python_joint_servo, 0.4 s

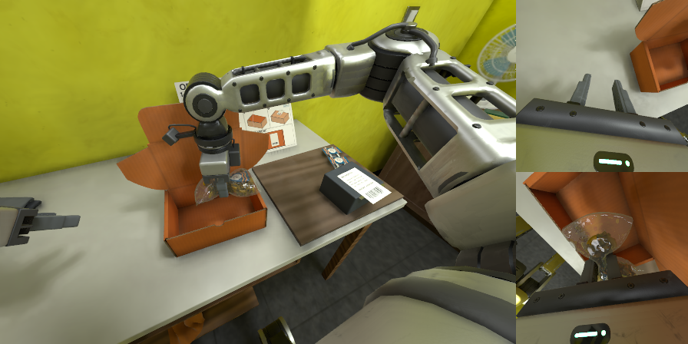R joints 104 30 -103 106 101 -82 3, 410 -88 133, 0 0 -100, 94 -34 0, 15. L joints 114 72 -115 128 78 -52 30, 440 211 160, 50 -31 -81, -53 -85 0, 40. Torso joints 344. Base. Head -26 42. Camera 115 -36 444, 67 -32 -67, -43 -90 0
right.servo_j([1.823, 0.530, -1.794, 1.846, 1.759, -1.426, 0.059])
right.gripper.move(0.015)
left.servo_j([1.997, 1.248, -2.003, 2.240, 1.361, -0.903, 0.517])
left.gripper.move(0.040)
torso.move(0.344)
base.move(0.000, 0.000, 0.000)
head.move(-0.448, 0.733)

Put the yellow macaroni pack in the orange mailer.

right.servo_j([1.691, 0.422, -1.833, 1.744, 1.640, -1.342, -0.139])
right.gripper.move(0.014)
left.servo_j([1.993, 1.249, -2.006, 2.240, 1.355, -0.898, 0.518])
torso.move(0.346)
